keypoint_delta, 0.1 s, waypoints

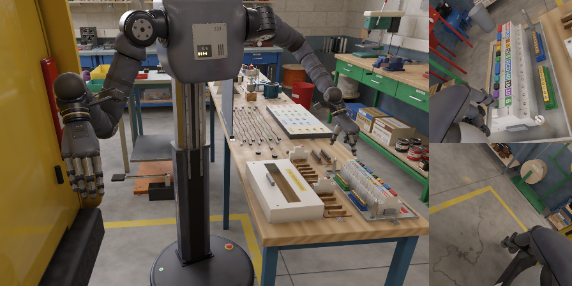R -280 382 639, 0 100 0, 42 0 -91, 96, tips 15 -12 123, 21 106 124, 4 106 125, -13 107 122, -28 104 102. L 529 556 1178, 0 100 0, -48 0 88, 72, tips 15 12 123, 15 -105 124, 6 -43 74, -10 -40 66, -21 -39 59. Base. Camera 664, 0 41 91, 100 0 0

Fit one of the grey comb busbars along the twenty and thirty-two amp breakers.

R500500499t500500500 L496500522504500508494500493t500501500i500500501m500500500r500500500l500500499 B500500500
